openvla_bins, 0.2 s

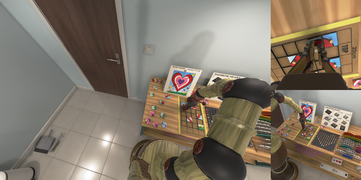R 510 178 917, 0 57 82, 43 -75 51, 9. Base. Camera 905, 0 -56 -83

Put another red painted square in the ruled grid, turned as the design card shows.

128 128 130 128 128 128 0 128 128 128
